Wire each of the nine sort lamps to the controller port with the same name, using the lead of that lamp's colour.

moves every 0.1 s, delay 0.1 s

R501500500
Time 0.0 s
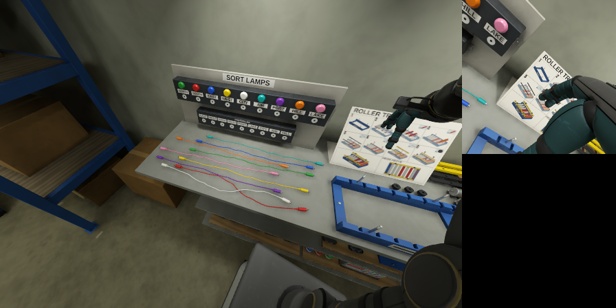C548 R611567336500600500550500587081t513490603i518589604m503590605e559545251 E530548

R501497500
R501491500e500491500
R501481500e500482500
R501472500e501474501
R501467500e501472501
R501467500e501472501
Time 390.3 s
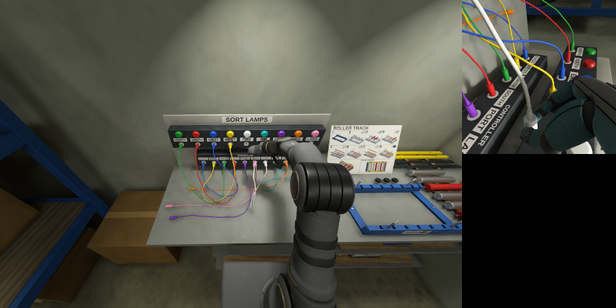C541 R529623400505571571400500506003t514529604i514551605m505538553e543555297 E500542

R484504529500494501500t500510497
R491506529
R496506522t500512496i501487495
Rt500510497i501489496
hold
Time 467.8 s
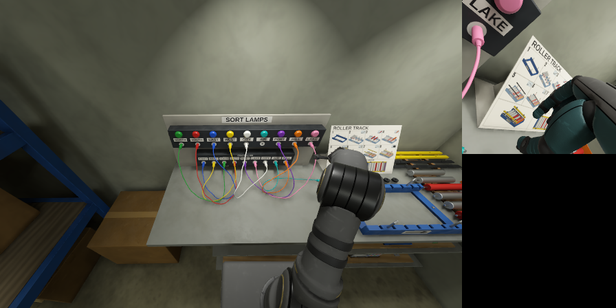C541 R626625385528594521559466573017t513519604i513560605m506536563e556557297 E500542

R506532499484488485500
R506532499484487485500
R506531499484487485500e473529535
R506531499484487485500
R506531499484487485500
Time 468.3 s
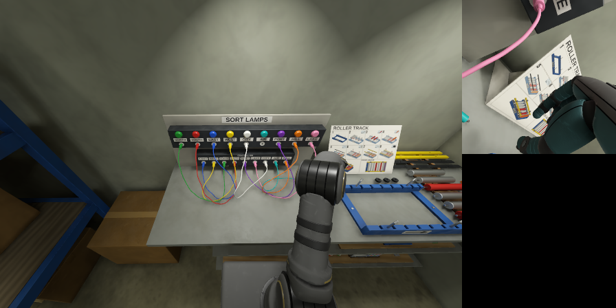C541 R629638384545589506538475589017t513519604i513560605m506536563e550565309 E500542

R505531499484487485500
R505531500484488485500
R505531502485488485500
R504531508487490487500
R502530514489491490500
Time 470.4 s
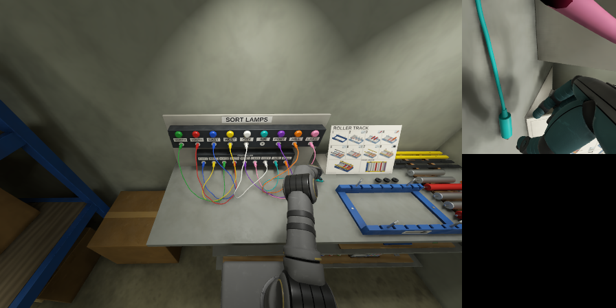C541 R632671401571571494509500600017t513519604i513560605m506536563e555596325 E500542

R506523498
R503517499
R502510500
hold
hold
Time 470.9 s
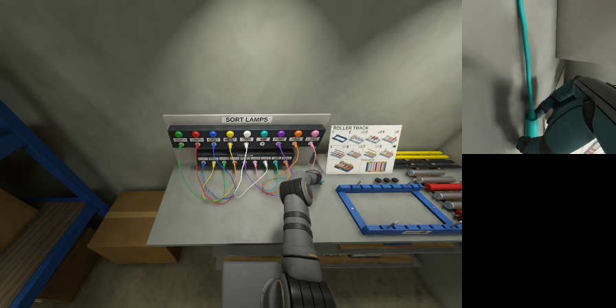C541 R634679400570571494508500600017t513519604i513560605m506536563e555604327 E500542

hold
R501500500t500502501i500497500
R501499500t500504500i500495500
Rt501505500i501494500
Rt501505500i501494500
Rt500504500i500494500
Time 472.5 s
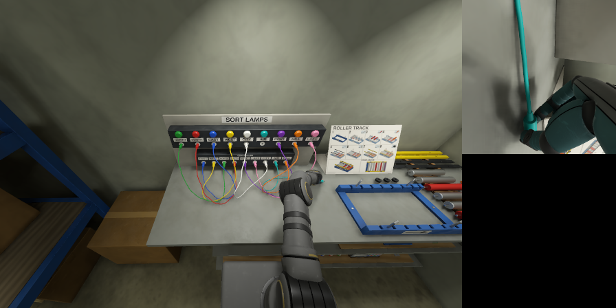C541 R634678399570571495508500600004t513526604i513548605m506537558e555604327 E500542

R497459472500495500500
R496454463500492500500
R494451458501489499500t501514495i502486494m500500498e463472494
R492451455501486499500t502517494i503484493m500500498e469470491
R489451457501484500500t502519493i503481491m500500498e476468488
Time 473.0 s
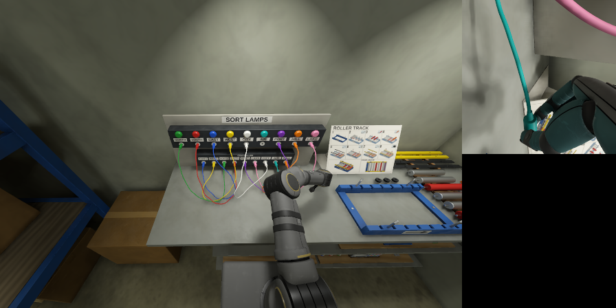C541 R633662387570571502497500600004t513526604i513548605m506537555e541595326 E500542

R484452464500482500500t503522491i504479490m500501498
R479454474499481500500t504524490i502477488
R472455488499479500500t505525489i501476487
R466455500499477500500t506525489
R461456511499476500500e489472482
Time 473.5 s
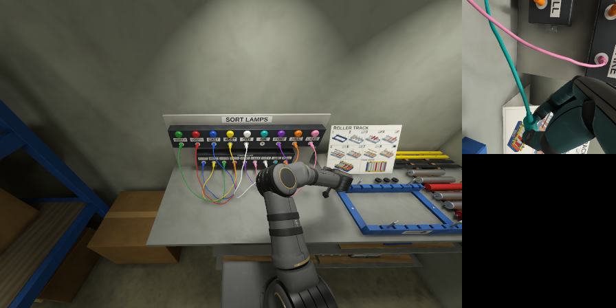C541 R623640377568570522469500595003t511527604i515548605m506538553e532578319 E500542

R457456517500475500500e490476483
R454459521500474500500e491480484
R452462521500474500500e492482484
R450467520499474500500e493485486
R449472520499475500500
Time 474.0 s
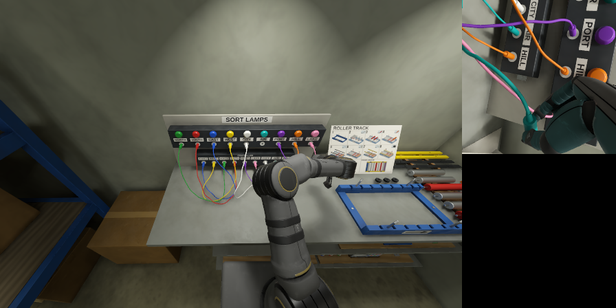C541 R607626384558570542441500581003t511527604i515548605m506538553e529571314 E500542

R446478518500475500500t507522491i503479489
R444483517500475501500t506516495i501485494m500500499
R443486515500474501500t506511497i501490496
R443487513500474500500t503511497e493495493
R443490512500474500500e493497495
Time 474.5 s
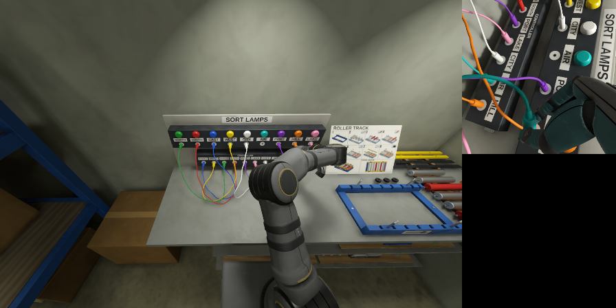C541 R582617392538570560415500553005t516526604i514548605m506538552e526566308 E500542

R444493510500475500500t500512496e493499496
R445497509500475501500e495500498
R447502508500476500500
R449507507500476500500
R453511507500477500500
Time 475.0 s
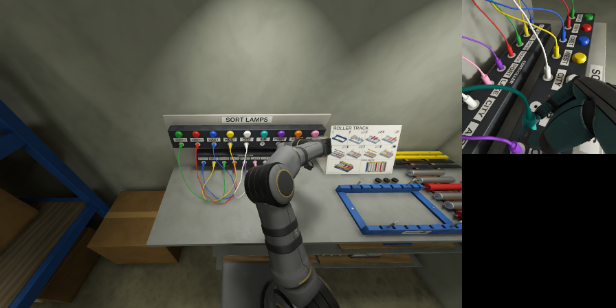C541 R561616396518570569403501525004t515526604i514549605m506538552e523566307 E500542

R459514510500480501500
R467515515500483501500
R477515524500488500500
R485515530500493500500
R493513530t500512496
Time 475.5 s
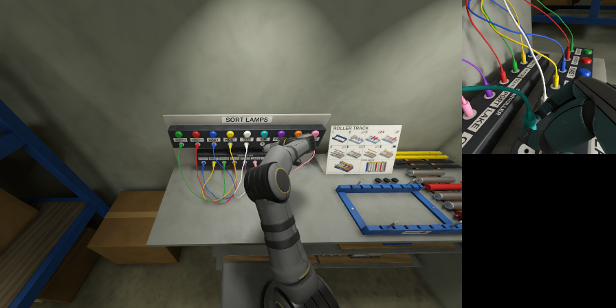C541 R546622403500570571400501499004t515526604i514549605m506538552e524572313 E500542

R497510526t501514495i502486495
R499506517t501517494i502484493
Rt501515495i502486494
Rt501511497i502489496
R501500500
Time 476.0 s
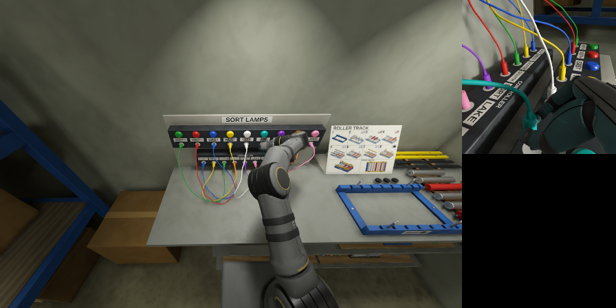C541 R545625410499570571400501499004t514526604i514548605m506538552e527576317 E500542

Rt500512496
hold
hold
hold
hold
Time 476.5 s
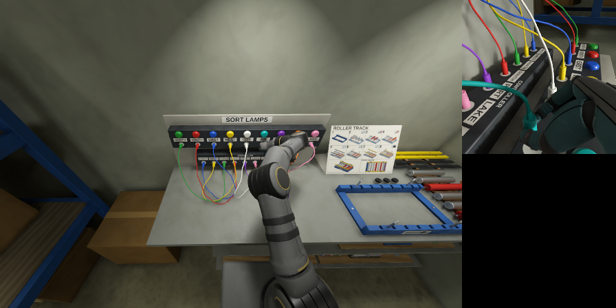C541 R545625410500570571400501499004t513526604i514549605m506538552e527576317 E500542

hold
hold
R501498504497497500500
R501497507495495500500
R501497508
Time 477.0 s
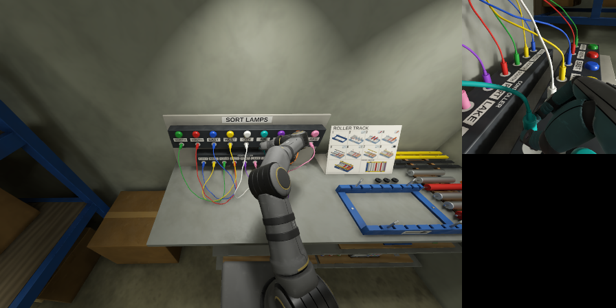C541 R545625411498572569400501496004t513526604i514549605m506538552e529578318 E500542

R501498508t502513496i502488496
R501499506t502512496i502489496
R501499506
R501499505
R501499505
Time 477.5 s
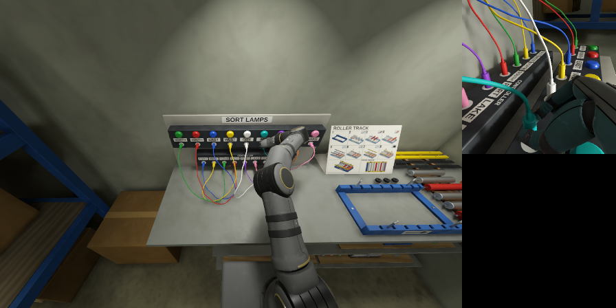C541 R545625413497574568400500494004t514527604i514549605m506538552e531580320 E500542

hold
Rt501514496i501486495
Rt501516494i502483493
Rt502519493i503481492
Rt501521492i503479490
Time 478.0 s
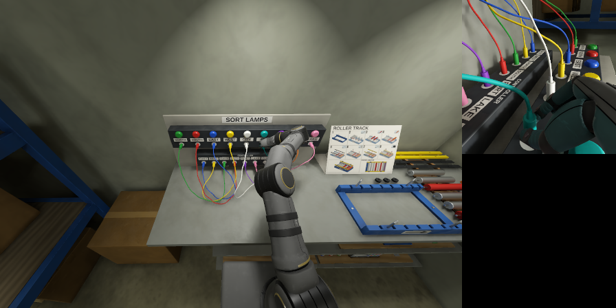C541 R545624414496573568400500494004t514527604i515549605m506538552e532581320 E500542

Rt502523490i504476488
Rt502525489
Rt502526488i505474486
R501501501502499500500t503531484i507469481
R502502502505499500500
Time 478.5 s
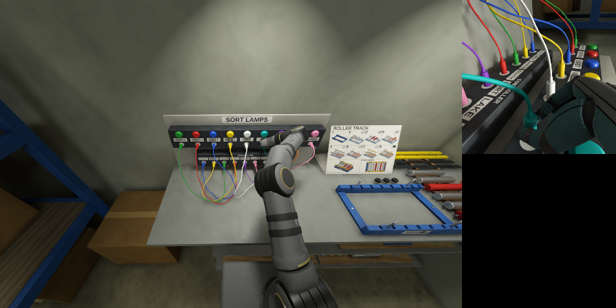C541 R545624414496573568400500494003t514528604i514549605m506538552e532581320 E500542

R502502503506499500500
R503501506
R503501508
R503501509
R503501509
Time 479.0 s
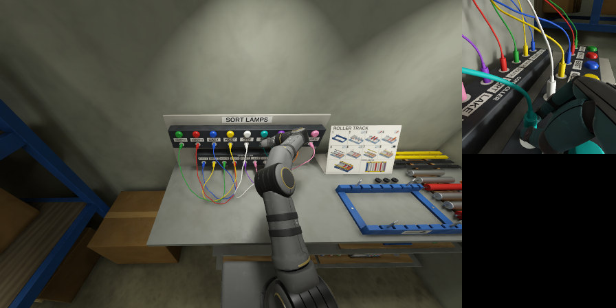C541 R545625415495570571400501493002t515528604i513549605m506538552e532581321 E500542

hold
hold
hold
hold
R503502507501502500500
R503502507502503500500t500530484i507468480
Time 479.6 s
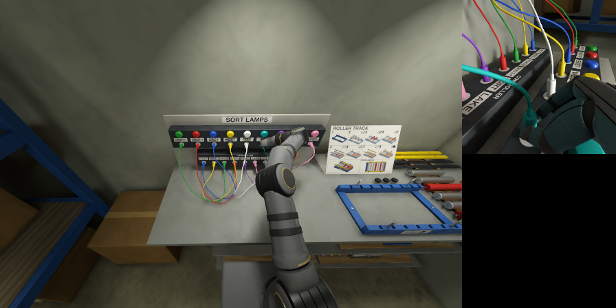C541 R545625416495570571400501493002t516529603i513549605m506538552e533581322 E500542

hold
R503501507
hold
hold
hold
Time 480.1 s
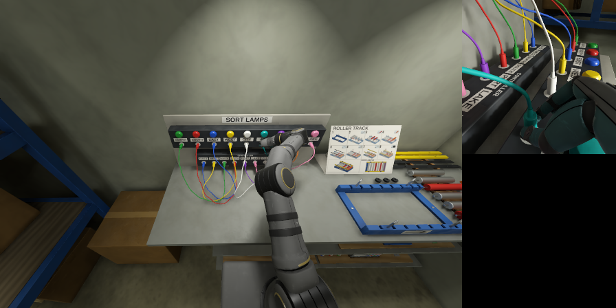C541 R546625417496569572400501494002t515529603i513549605m506538552e533581321 E500542

R502501504t500523490i505474487
R502501503t500508498i502490497
R501500502t500499500i500501500
R501500501t500499500
R501500500t499498500i499501500
Rt500498500i500501500
Rt500494500i500505499m500500502
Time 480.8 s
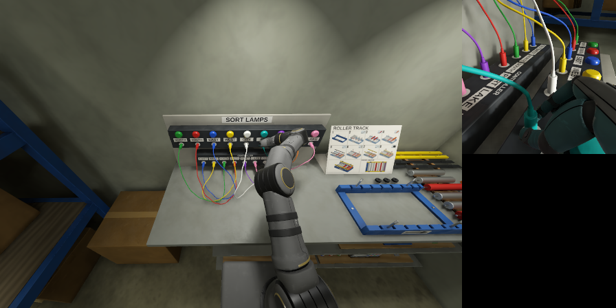C541 R545625416497569573400501495006t515527604i513552606m506538552e532581320 E500542

Rt499493500i500508499m500497503
Rm500499507
Rt498497501i499503500m499500507
R500496496m499500505
R501490489m500500504
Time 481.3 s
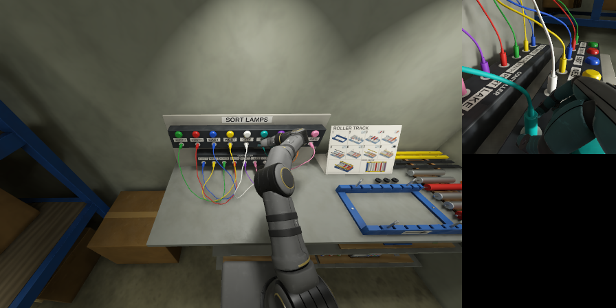C541 R546625416497569573400501495016t514520604i513560605m506536558e532580320 E500542

R502483480m500500502e489486490
R503477473e488479484
R507475469e489477482
R513473467e495476481
R524475466e502479485
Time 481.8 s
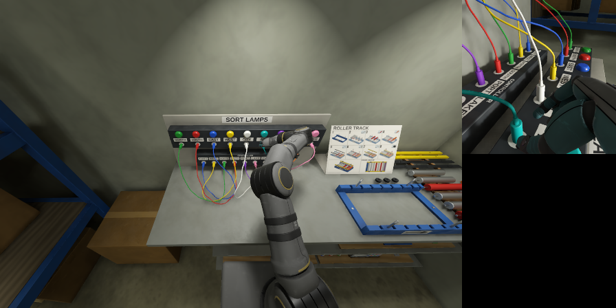C541 R547617408497568573400501495016t513519605i512560605m505536562e528572314 E500542

R536477466
R547479467
R555481467
R560482468
R562484468
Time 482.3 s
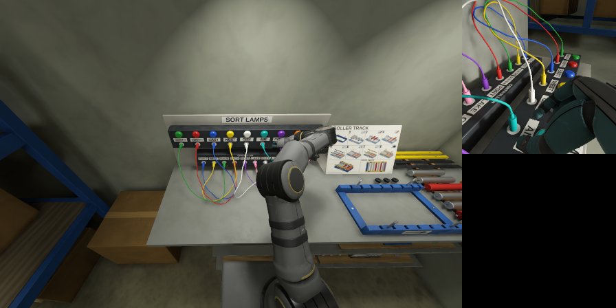C541 R562609394497568573400501495016t513519605i512560605m505536562e534567311 E500542

R564486469
R565489470e545498498
R566492471e550500495
R567495472e555501491
R568497472e558505489
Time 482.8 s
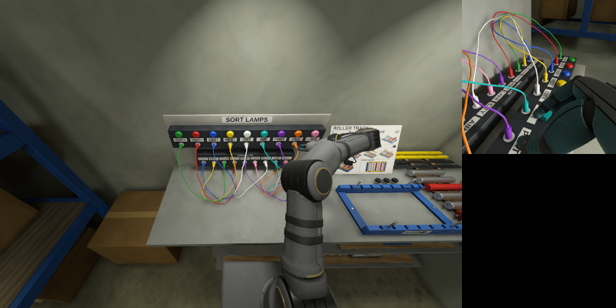C541 R585604383497569573400501495016t513519605i512560605m505536562e547566311 E500542

R569498473e560510487
R568498473e561516485
R566498474e561523484
R558498477
R545499482
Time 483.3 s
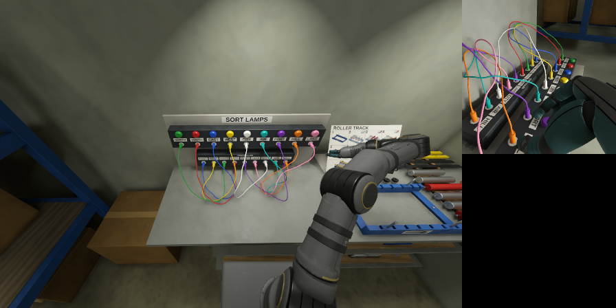C541 R612603373497569572400501495016t513519605i512560605m505536562e571571306 E500542

R529499488
R514500494500500500500
hold
R501500500
hold
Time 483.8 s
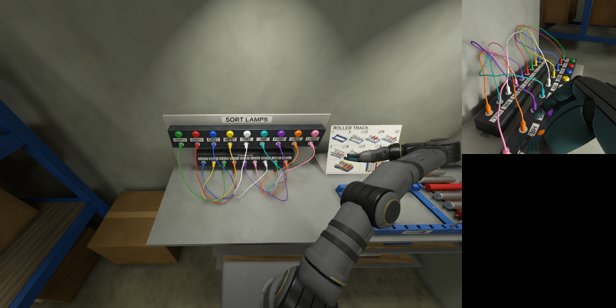C541 R624603368497569572400501495016t513519605i512560605m505536562e582578302 E500542

hold
hold
hold
hold
hold
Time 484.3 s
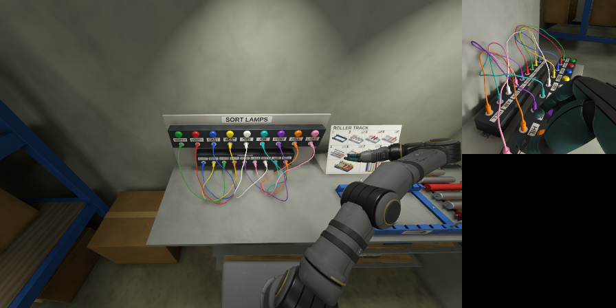C541 R624603368497569572400501495016t513519605i512560605m505536562e583578302 E500542

hold
hold
hold
hold
hold
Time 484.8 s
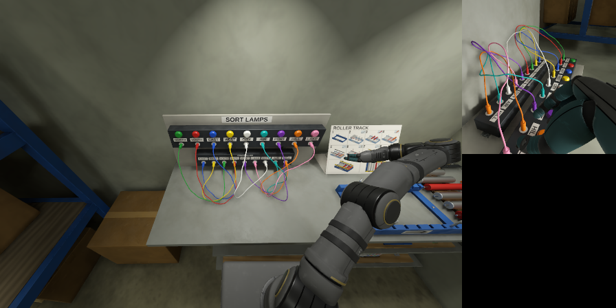C541 R624603368497569572400501495016t513519605i512560605m505536562e583578302 E500542

done
